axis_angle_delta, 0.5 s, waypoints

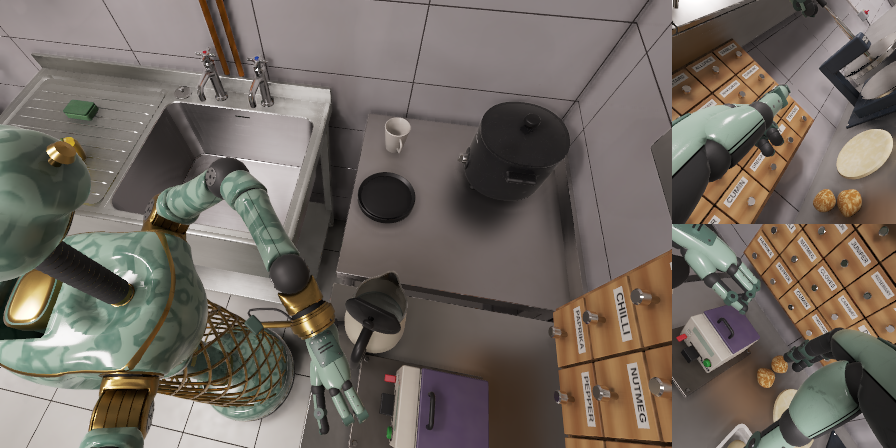R 312 -290 472, 0 0 -100, 100 0 0, 81, tips 13 -10 103, 18 89 104, 3 90 105. L 427 -177 381, 21 -45 -87, -45 75 -49, 0, tips 54 -80 67, 20 -67 89, 4 -71 93. Camera 430 -201 959, 0 48 -88, 100 -3 -2

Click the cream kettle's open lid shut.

right position: 0.0 0.0 0.0
left position: -0.3 6.0 -5.5; rotation: 0.77 0.30 0.57 32.5; thumb: 0.1 0.0 0.0; index: -0.1 -0.1 0.0; middle: 0.0 -0.1 0.1
